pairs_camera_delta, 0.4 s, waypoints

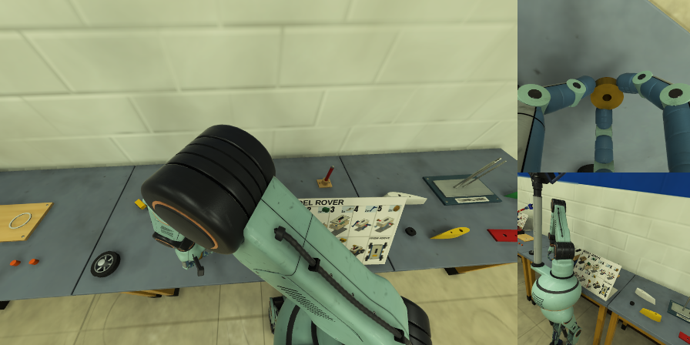R -221 304 650, -1 62 78, -100 5 -5, 26, tips 0 -18 146, 19 11 146, -20 12 146. Base. Camera 767, 0 -62 -78

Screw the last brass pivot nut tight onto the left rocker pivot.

position x=+28 y=-20 z=-3 rotation rx=-1.4 ry=-1.6 rz=-13.3 grip=-15 thumb thumb_x=+0 thumb_y=+9 thumb_z=-4 index index_x=-13 index_y=-7 index_z=-6 middle middle_x=+11 middle_y=-6 middle_z=-6 | base forward=+0 left=+0 turn_left=+0.0
